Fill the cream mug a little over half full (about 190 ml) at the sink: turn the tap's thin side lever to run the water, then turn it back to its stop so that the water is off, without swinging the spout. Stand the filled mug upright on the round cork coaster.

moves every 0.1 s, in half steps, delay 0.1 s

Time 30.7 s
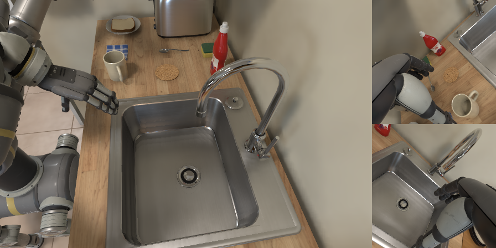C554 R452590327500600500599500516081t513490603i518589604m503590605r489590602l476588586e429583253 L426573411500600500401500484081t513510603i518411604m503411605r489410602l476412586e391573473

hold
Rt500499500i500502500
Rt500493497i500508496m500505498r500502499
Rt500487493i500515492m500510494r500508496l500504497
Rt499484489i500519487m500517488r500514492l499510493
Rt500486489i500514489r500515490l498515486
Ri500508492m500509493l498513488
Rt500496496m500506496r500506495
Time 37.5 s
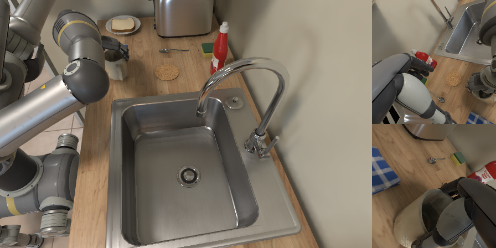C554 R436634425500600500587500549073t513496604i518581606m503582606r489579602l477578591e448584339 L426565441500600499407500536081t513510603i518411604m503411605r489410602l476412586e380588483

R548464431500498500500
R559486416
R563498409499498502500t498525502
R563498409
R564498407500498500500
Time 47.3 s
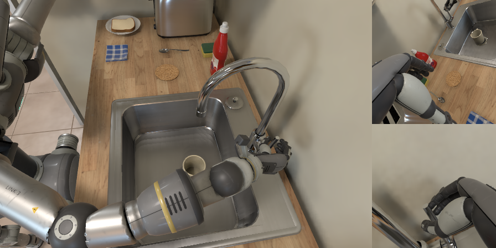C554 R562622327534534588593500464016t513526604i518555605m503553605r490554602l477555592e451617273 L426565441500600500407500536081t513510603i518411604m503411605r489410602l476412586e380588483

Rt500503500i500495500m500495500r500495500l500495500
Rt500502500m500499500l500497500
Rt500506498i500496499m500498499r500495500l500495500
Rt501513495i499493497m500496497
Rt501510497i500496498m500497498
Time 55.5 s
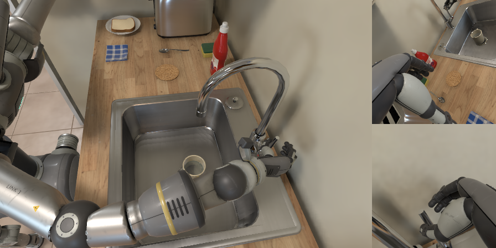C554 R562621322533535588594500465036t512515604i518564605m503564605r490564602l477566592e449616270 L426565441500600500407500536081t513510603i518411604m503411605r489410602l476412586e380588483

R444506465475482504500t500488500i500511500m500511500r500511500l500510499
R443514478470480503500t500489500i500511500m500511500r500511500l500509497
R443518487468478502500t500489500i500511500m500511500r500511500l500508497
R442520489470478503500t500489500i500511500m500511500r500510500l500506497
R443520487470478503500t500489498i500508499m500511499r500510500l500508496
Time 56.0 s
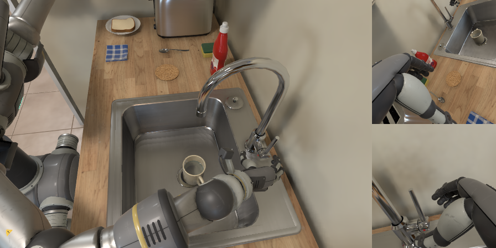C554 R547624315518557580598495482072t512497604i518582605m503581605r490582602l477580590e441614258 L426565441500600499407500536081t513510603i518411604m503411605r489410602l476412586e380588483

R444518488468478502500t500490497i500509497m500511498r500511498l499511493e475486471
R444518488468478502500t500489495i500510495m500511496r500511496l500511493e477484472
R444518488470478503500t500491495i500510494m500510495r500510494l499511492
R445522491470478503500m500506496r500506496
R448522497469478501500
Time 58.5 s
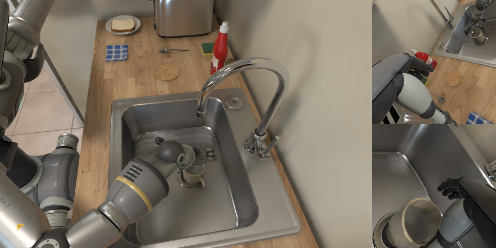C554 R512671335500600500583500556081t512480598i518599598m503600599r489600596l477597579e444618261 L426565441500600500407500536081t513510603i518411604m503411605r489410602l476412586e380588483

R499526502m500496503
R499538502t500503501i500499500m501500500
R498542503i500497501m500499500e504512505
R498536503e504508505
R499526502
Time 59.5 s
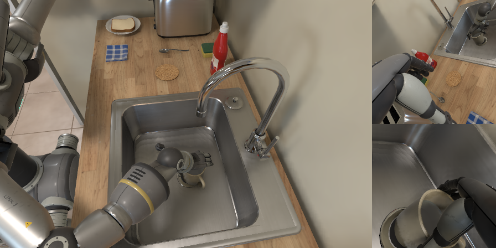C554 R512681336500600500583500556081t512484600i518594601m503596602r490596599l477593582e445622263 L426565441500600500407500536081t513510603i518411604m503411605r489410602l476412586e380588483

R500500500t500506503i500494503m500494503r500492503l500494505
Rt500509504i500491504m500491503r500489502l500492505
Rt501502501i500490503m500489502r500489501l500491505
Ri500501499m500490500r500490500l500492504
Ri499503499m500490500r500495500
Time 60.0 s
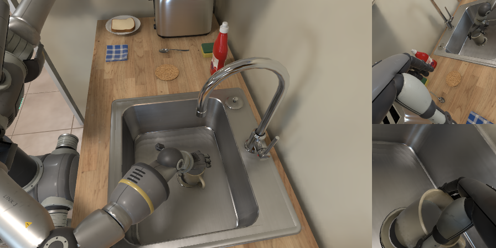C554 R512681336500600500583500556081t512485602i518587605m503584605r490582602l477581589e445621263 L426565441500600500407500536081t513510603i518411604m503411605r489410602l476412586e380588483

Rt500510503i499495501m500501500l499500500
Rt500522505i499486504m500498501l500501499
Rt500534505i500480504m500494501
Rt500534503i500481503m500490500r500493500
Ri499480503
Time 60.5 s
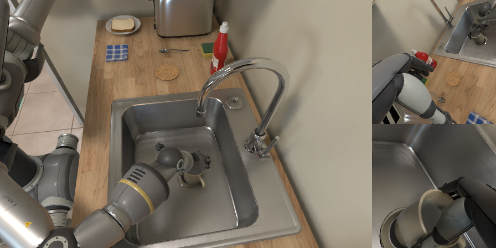C554 R512681336500600500583500556080t513491604i518586605m503582606r489580602l477578591e445621263 L426565441500600500407500536081t513510603i518411604m503411605r489410602l476412586e380588483

Ri499482502l500501500
Rm501490500r501495501
hold
hold
R502486501t499528502i499486502r501492500
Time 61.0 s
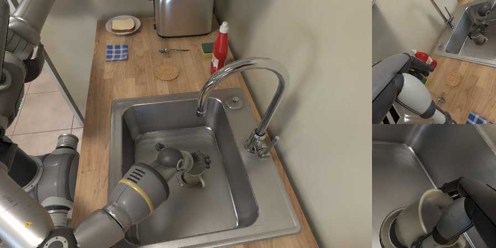C554 R512681336500600500583500556075t513494604i518582605m503582606r489579602l477579590e445621263 L426565441500600500407500536081t513510603i518411604m503411605r489410602l476412586e380588483

R502466501
R497442505
R490426508501498498500
R481416517500496500500
R476412525500496500500
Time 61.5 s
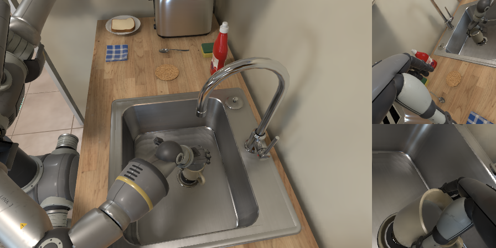C554 R511672337500600500583500556075t513494604i518582605m504582606r489578602l477579590e444618262 L426565441500600500407500536081t513510603i518411604m503411605r489410602l476412586e380588483

R470408531500494500500
R465408533500494500500e501456505
R464406534500494500500e504454509
R464410537498494499500e505458515
R466416545500492500500e511462525
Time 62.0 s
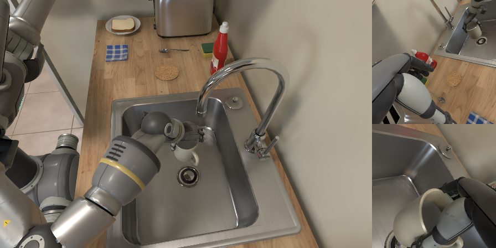C554 R502646346500600500580500561075t513494604i518582605m504582606r489578602l477579590e445606263 L426565441500600500407500536081t513510603i518411604m503411605r489410602l476412586e380588483

R468420555500492500500e515460534
R469432568499492502500t498527502e520462544
R471446581500492500500e525466556
R475464590500490500500e528474567
R479476595500490500500e528480575
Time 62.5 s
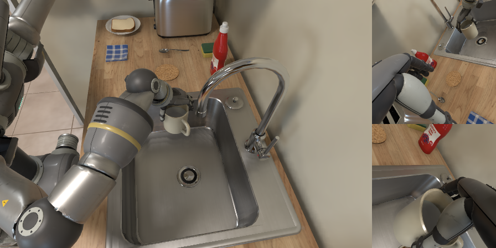C554 R494629363500600500575500566075t512494604i518582605m504582606r489578602l477579590e450597276 L426565441500600500407500536081t513510603i518411604m503411605r489410602l476412586e380588483

R483486599500492500500e527484581
R485494600500492500500e525488584
R485498600500490500500e519492586
R485498600501490498500e515494585
R485496600501490498500e510494589
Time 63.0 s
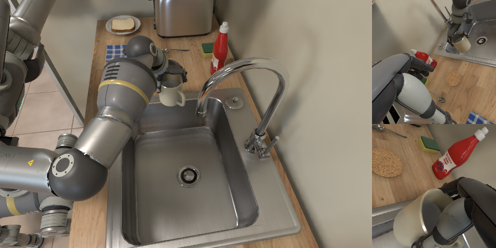C554 R490627390499600500569501573075t512494604i518582605m504582606r489578602l477579590e456594299 L426565441500600500407500536081t513510603i518411604m503411605r489410602l476412586e380588483

R485500600500492500500e506498592
R488500600500492500500e501498593
R486498599501492498500e495500592
R486496594501492498500e488500591
R485500589501492498500e484504586
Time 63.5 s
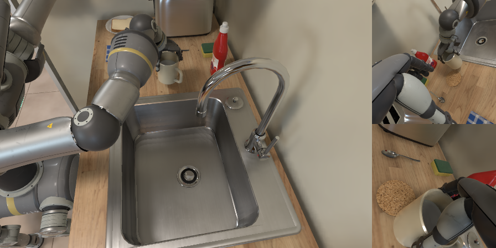C554 R486627416500600500563500578075t512494604i518582605m504582606r489578602l477579590e456594324 L426565441500600500407500536081t513510603i518411604m503411605r489410602l476412586e380588483

R489514570500492500500e487510569
R494524550t499526502i499486502m499489500r502492500
R498526527
R497520512501498498500
R496510502
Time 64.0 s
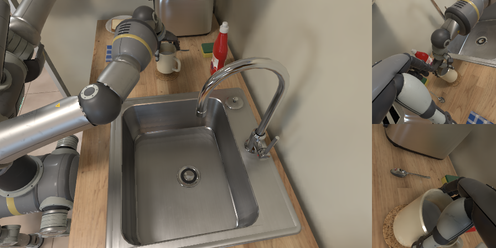C554 R484632431499600500559500581075t512494604i518582605m503582606r490578602l477579590e454597335 L426565442500600499407500536081t513510603i518411604m503411605r489410602l476412586e380588483

R498504499
hold
hold
hold
hold
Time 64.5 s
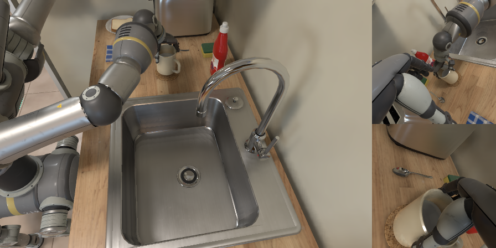C554 R484634431500600500559500581075t512494604i518582605m503582606r490578602l477579590e454597335 L426565441500600500407500536081t513510603i518411604m503411605r489410602l476412586e380588483

hold
R499494497
hold
hold
hold
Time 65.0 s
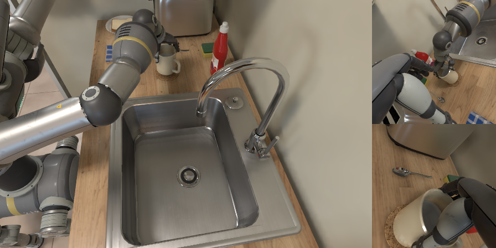C554 R484633430500600500559500581075t512494604i518582605m503582606r490578602l477579590e454597334 L426565441500600500407500536081t513510603i518411604m503411605r489410602l476412586e380588483

R500506500
R500514500t500525502i499487502r501492501
R500518500
R500516500t500519503i499490502m500492500r501494500
R498510499t500506501i500497501m500497500r500498500
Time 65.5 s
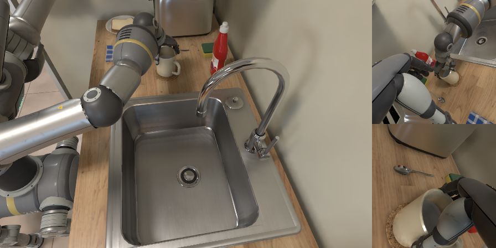C554 R484637431500600500559500581075t513494604i518583605m503581606r490578603l477579590e454599334 L426565441500600499407500536081t513510603i518411604m503411605r489410602l476412586e380588483

Rt499500500i500499500m500501500r500501499
R503506499t499501500i500499500r500501500l500501500
Rt499501500i500500501m500501500r500501500l500501499
Rt499501501m500501500r500501500l500502499
Rt499499500i499500500m500503500r500503500l500504498
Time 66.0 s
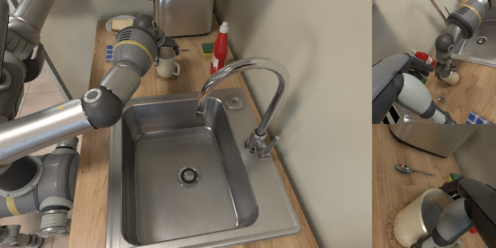C554 R484637431500600500559500581081t514491603i519588604m504583606r490580602l477578591e454599334 L426565441500600500407500536081t513510603i518411604m503411605r489410602l476412586e380588483

Rt499497499i499501499m500507499r500507500l500505498
Rt499496498i498504498m500510497r500512498l500511494
Rt499496498i498508496m500509497r500512497l499514492
Rt499497498i498509495
Rt500500499i499508495m500502499
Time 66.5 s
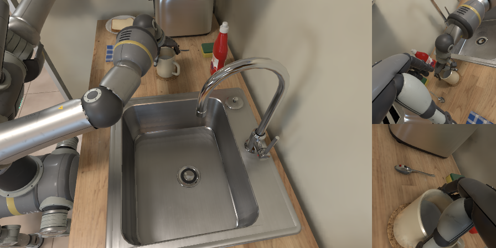C554 R484637431500600500558500581081t513483600i518593603m503593604r489592601l477587586e454599334 L426565441500600499407500536081t513510603i518411604m503411605r489410602l476412586e380588483

Rt501501500i499506495
Ri500496501m500499500l500499501
Rt500502500i501492502m500498500l500499500
Rt500503500i501492503m500498500
Rt499496498i501501500m500501500
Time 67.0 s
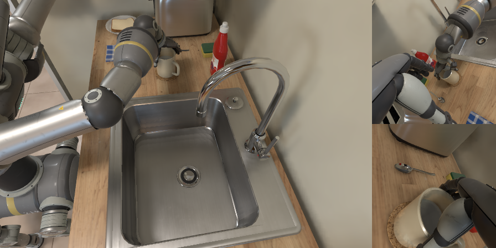C554 R484638431500600500559500581081t513484600i517592601m503594603r489595600l477592583e455599334 L426565441500600500407500536081t513510603i518411604m503411605r489410602l476412586e380588483

Rt500499500i500505498
Rt500505502i500502499m500499500
Rt500512504i500497501m500497500
Rt500512504i500495502
Rt500496499i500501500m500502500l500502499
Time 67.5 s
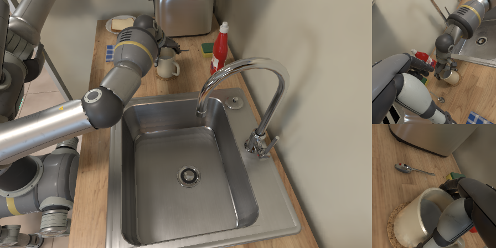C554 R484638431500600500559500581081t513490602i518593601m503592603r489595600l477590584e455599334 L426565441500600500407500536081t513510603i518411604m503411605r489410602l476412586e380588483

Rt500491497
R500494500t500490496
R500476500t500496499l499501499
R498454499t499500500
R499430497t500502501l500501499
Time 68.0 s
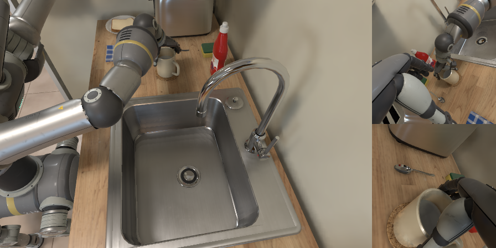C554 R484634430500600500559500581081t513482600i518594601m503595603r489595600l476592583e454597335 L426565441500600500407500536081t513510603i518411604m503411605r489410602l476412586e380588483

R495416488
R487416467
R481426445
R478440434
R478452438
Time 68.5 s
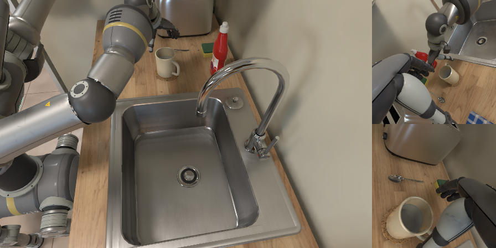C554 R481614422500600500559500581081t513484600i518594601m503595603r489595600l477593582e453587325 L426565441500600499407500536081t513510603i518411604m503411605r489410602l476412586e380588483

R483466453
R488478470
R495490485
hold
hold
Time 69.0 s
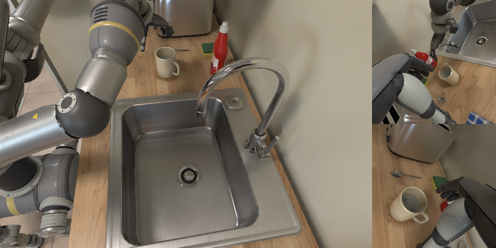C554 R478608413500600500559500581081t513484600i518594601m503595603r489595600l477593582e454584318 L426565441500600499407500536081t513510603i518411604m503411605r489410602l476412586e380588483

hold
hold
hold
hold
R501502503
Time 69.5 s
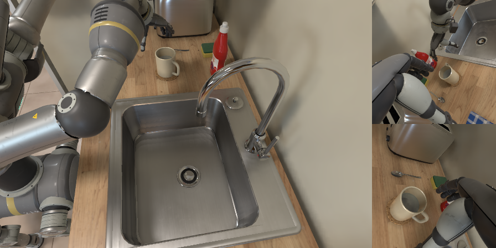C554 R478608413500600500559500581081t513484600i518594601m503595603r489595600l477593582e454584318 L426565441500600500407500536081t513510603i518411604m503411605r489410602l476412586e380588483

hold
hold
hold
hold
hold
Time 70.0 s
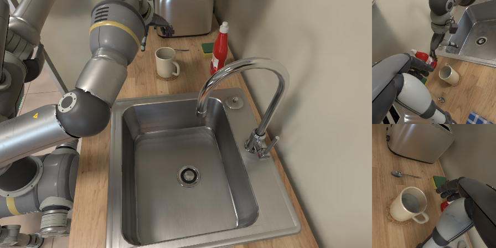C554 R478608413500600500559500581081t513484600i518594601m503595603r489595600l477593582e454584319 L426565441500600500407500536081t513510603i518411604m503411605r489410602l476412586e380588483

hold
hold
hold
hold
hold
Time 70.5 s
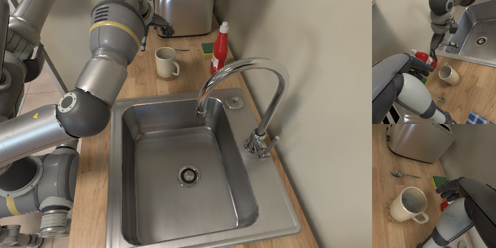C554 R478608413500600500559500581081t513484600i518594601m503595603r489595600l477593582e454584319 L426565441500600500407500536081t513510603i518411604m503411605r489410602l476412586e380588483

hold
hold
hold
hold
hold
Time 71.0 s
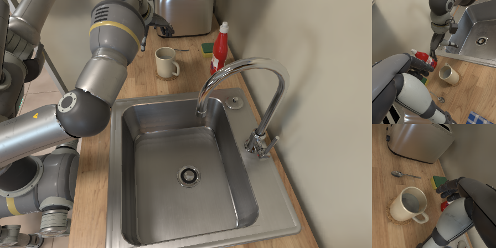C554 R478608413500600500559500581081t513484600i518594601m503595603r489595600l477593582e454584319 L426565441500600500407500536081t513510603i518411604m503411605r489410602l476412586e380588483

hold
hold
hold
hold
hold
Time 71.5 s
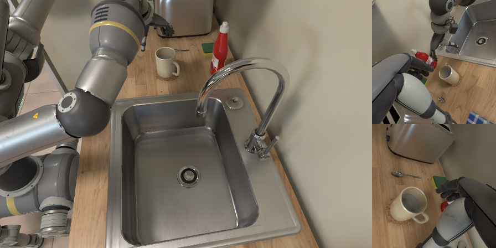C554 R478608413500600500559500581081t513484600i518594601m503595603r489595600l477593582e454584319 L426565441500600500407500536081t513510603i518411604m503411605r489410602l476412586e380588483

done
